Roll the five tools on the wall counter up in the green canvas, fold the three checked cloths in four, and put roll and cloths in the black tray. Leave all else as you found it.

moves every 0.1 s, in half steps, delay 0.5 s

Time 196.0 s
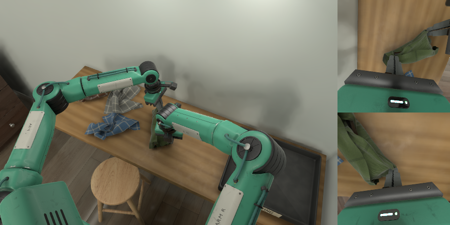C554 R500724379504600508598498479003e551624312 L491714415519598491456500410002e392662388

R511498494 L493498498
R513498493 L493496498
R513498493 L493496498
R514498493 L493498498
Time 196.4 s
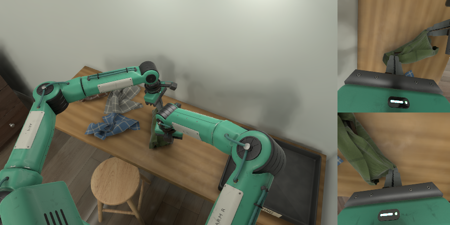C554 R500724379504600508598498479003e551624312 L491714415519598491456500410002e392662388

R514498491 L491498499
R514500491 L490498497
R513500493 L491496499
R511498494 L493498498
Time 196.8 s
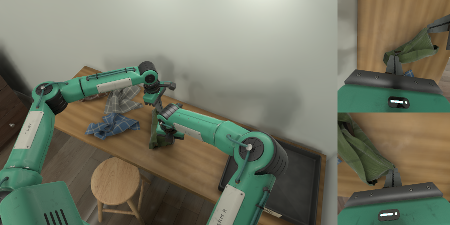C554 R502724379504600508598498479003e553624311 L489714415519598491456500410002e391662388

R509498495 L495498498
R507498495
R505498496 L497496499
hold
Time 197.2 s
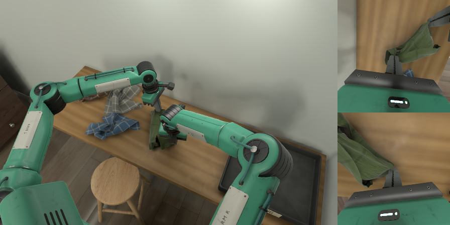C554 R505724378504600508598498479003e555624310 L488714415519598491456500410002e389662388

hold
hold
hold
R502498495 L497498499
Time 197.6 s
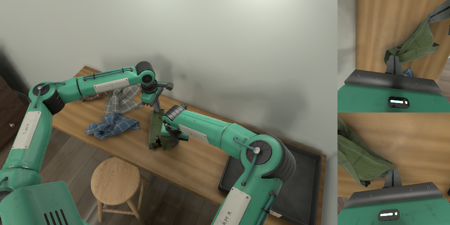C554 R506724377504600508598498479003e556624309 L487714415519598490456500410002e388662388

R507498495 L494498500
R513498493 L492498501
R514500493 L490496501
R516500492 L488496502
R518500490 L489496504
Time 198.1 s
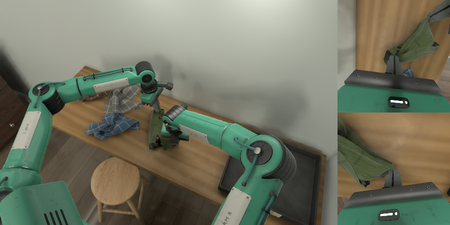C554 R507724377504600508598498479003e556624309 L487714415519598490456500410002e388662388

R516500490 L489498504
R516500490 L487498507
R514500491 L487496507
R511500490 L488496508
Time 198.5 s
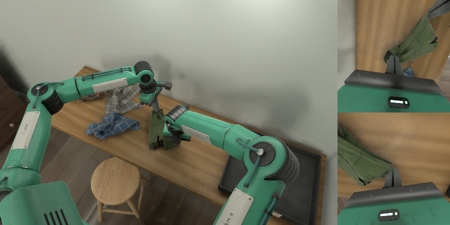C554 R509724377503600508598498479003e557624308 L485714415520598490456500410002e387662388

R509502490
hold
hold
hold
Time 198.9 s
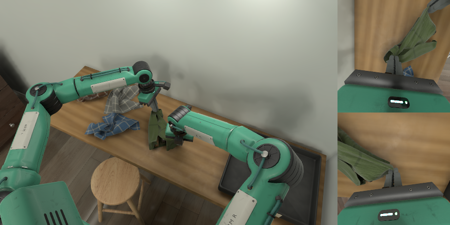C554 R511724376503600509598499480003e559624307 L484714415520597489456499410002e386663388

hold
R506502492 L493498505504498505500
R502502493 L496502501
R501504496 L499508498506498506500
R499504498e490502508 L505512496506498506500
R503502497 L511512494505498507500
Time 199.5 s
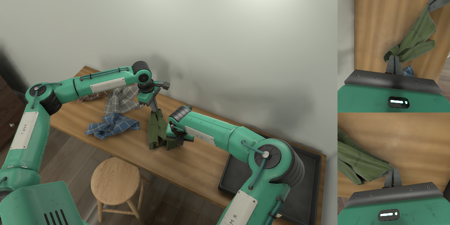C554 R511724376503600509598499480004e560624307 L484714415520597489456499410002e385663388

R508500497 L514510493502496506500
R518500498 L518510491502494506500
R529500498 L523510492502492506500e528498501
R537498498 L526508491501490504500e532498501
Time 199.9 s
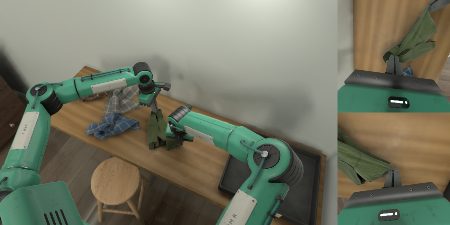C554 R511724377503600508598498480003e559624307 L484716414518598491456500410002e387663388

R544498499 L528506490501492504500e534500501
R551500499e535526484 L528506490501492504500e538502499
R555500500e544536480 L530506489501492504500e540500499
R559500500e540532482 L531506491501490504500
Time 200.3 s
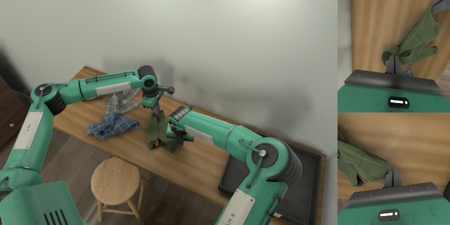C554 R513725377504600508598498479003e560624307 L488718413515599493459499409002e391663388

R559498500 L531504491501492504500
R556498502 L527504493502492506500
R554498502 L525504493502490506500
R552498503 L523504494501490504500
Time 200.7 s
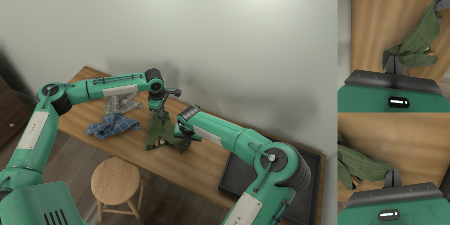C554 R520725377504600508598498480003e564626304 L493720412513599494464499407002e396663388

R547498502 L523504494501492504500
R546498505e516522492 L523504494501492504500
R548498504e522532490 L521502495501492504500
R548498504e520530491 L521504495501492504500
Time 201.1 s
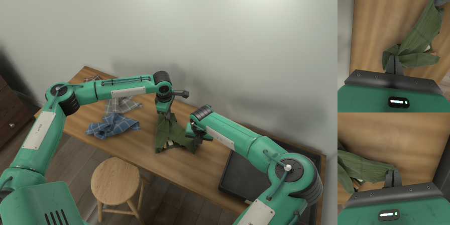C554 R533725378503600508598499480003e573631299 L501721410511599495471498404002e405663388

R549498506 L524502496502490506500
R549498506 L523502494502490506500
R549498506 L521502495501492504500
R549498508 L521502495501492504500
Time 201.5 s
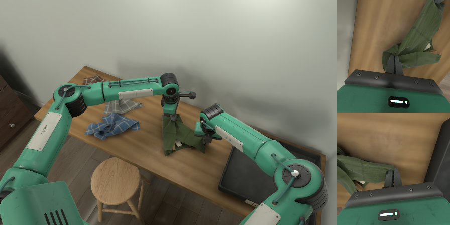C554 R541725380503600508598499480003e575633297 L506722408510599495476498403002e410663387

R548498509499502496506 L520502497501492504500
R543498508 L518502496502492506500
R539496508 L514502497502492506500
R532496506 L510500499501494504500
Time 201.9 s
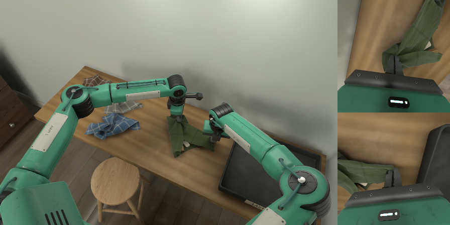C554 R549726382502600508598499480004e579637295 L513723407509600496481498402002e417663385

R527496503 L504500499
L496500499501498504500
hold
hold
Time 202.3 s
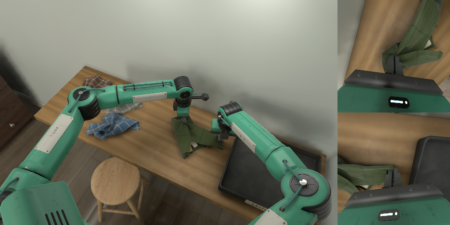C554 R557726384503600508598499481004e580640295 L519723406509600496487497401002e423664384

L491502503
hold
hold
R508496499 L492500501
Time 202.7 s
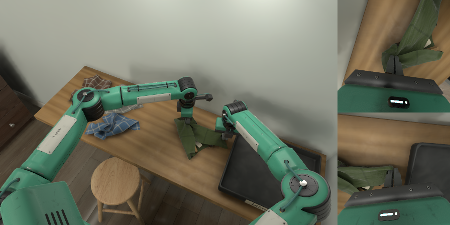C554 R561726385503600508598499481004e581641295 L522723405508600497489498401002e426664383

R506496500 L496502499
R504498501 L499502498e515496495
R504498499 L499502496
R502498499 L501500496
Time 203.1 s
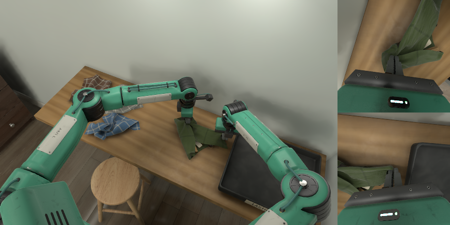C554 R561726385503600508598499481004e581641295 L522723405508600497489498401002e427664383

L501502496
hold
hold
L495500498
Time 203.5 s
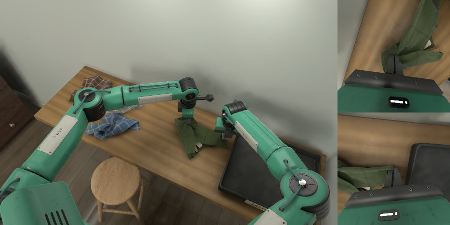C554 R561726386503600508598499480004e580641295 L523723405508600497489498401002e428664382

hold
hold
R502496499502500499519 L496500499498500501522
hold
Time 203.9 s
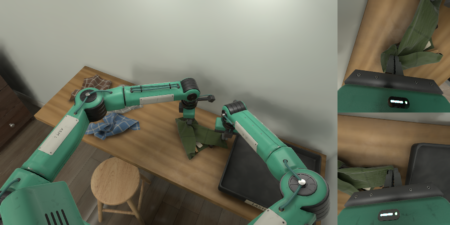C554 R561727386503600507598498480003e580641295 L524724404507600497489498401002e429663382

hold
hold
hold
hold
hold
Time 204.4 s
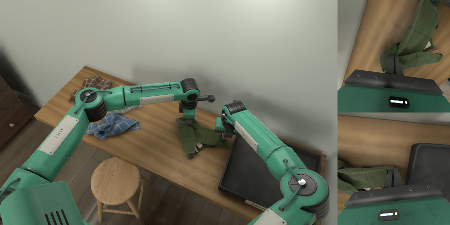C554 R561727386503600508598498480005e580641295 L523724404507600497489498401008e429663382

hold
R496496499 L496498499
hold
R496496499
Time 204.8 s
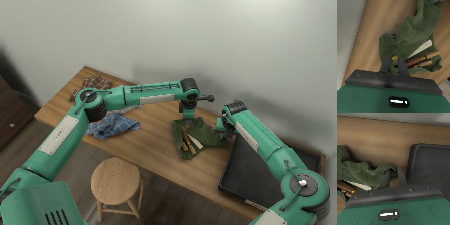C554 R562726386504600508598498480022e580641295 L523724404507600497489497401024e429663382

hold
hold
hold
hold
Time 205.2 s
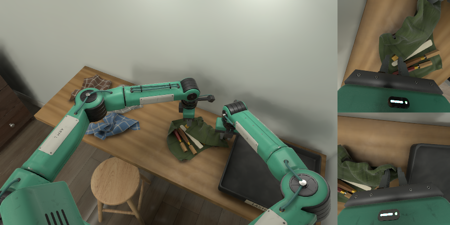C554 R561726386504600508598498480022e580641295 L523724404507600497489497401024e429663382

R497490499 L497490499
R497482499 L497484499
R497472499 L495474498
R497466499500502500503 L495470498500500500503
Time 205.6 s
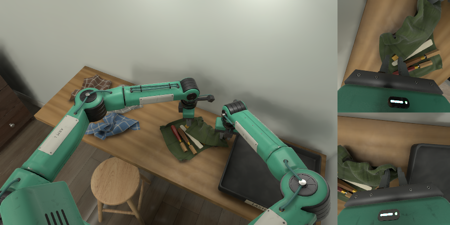C554 R561726386504600508598498480022e580641295 L523724404507600496489497401024e429663382

R497462499 L496468499
R499464496e492484503 L495472498
R499468496 L493474498
R496472495500500500503 L493474498
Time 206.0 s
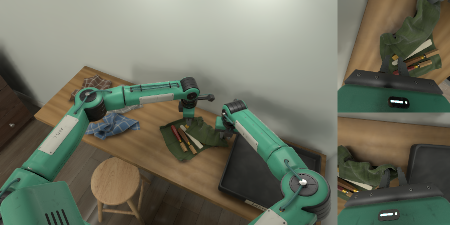C554 R561725386504600508598498480022e580640295 L523722404507600496489497401024e429663382

R496474495504500501500 L489476498501502496500
R495476491509502501500 L483478495499506490504
R493476481513504500500 L469478496496508489500e454496514
R490476472513504500505 L456480494496508489500
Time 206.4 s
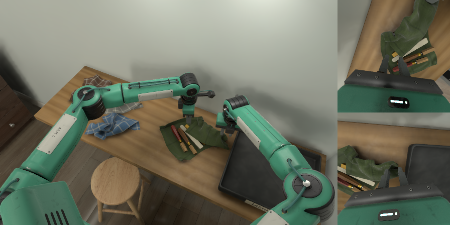C554 R561717386504600508598498479025e580635293 L522716404507600496489497401027e428660382

R489480462513504502500 L440480493496506489500
R486480454513504502500 L429482491495508487504
R485482446513504502500 L418482491495508487500
R483480438513504502504 L406484491496508489500e395510509
